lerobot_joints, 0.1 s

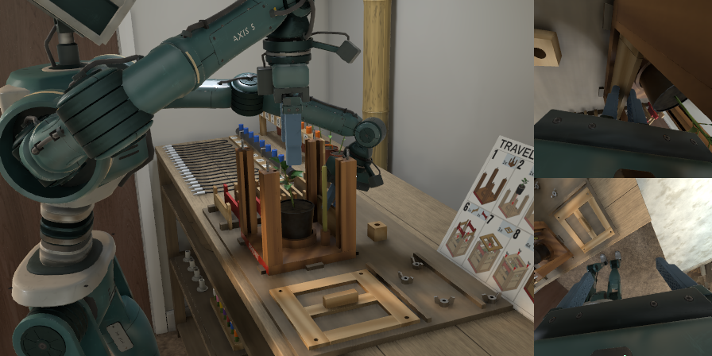R joints 126 56 -97 96 113 -110 43, 422 -300 396, 0 0 -100, 0 -100 0, 110. L joints 87 9 -113 37 111 -100 -50, 540 175 98, -42 13 -90, -89 -28 37, 15. Torso joints 470. Base. Camera 375 -1131 638, 1 94 -33, 100 -3 -4
{"right_j1.pos": 125.5, "right_j2.pos": 55.9, "right_j3.pos": -96.9, "right_j4.pos": 95.7, "right_j5.pos": 112.8, "right_j6.pos": -110.5, "right_j7.pos": 42.7, "right_grip.pos": 100, "left_j1.pos": 87.2, "left_j2.pos": 8.6, "left_j3.pos": -113.2, "left_j4.pos": 36.5, "left_j5.pos": 111.5, "left_j6.pos": -99.8, "left_j7.pos": -49.7, "left_grip.pos": 14, "t1.pos": 469.6, "forward.pos": 0.0, "left.pos": 0.0, "turn_left.pos": 0.0}

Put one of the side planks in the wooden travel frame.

{"right_j1.pos": 125.4, "right_j2.pos": 55.6, "right_j3.pos": -97.0, "right_j4.pos": 95.4, "right_j5.pos": 112.7, "right_j6.pos": -110.5, "right_j7.pos": 42.5, "right_grip.pos": 100, "left_j1.pos": 85.8, "left_j2.pos": 7.5, "left_j3.pos": -113.4, "left_j4.pos": 34.3, "left_j5.pos": 111.0, "left_j6.pos": -99.7, "left_j7.pos": -50.8, "left_grip.pos": 11, "t1.pos": 469.1, "forward.pos": 0.0, "left.pos": -0.1, "turn_left.pos": 0.0}
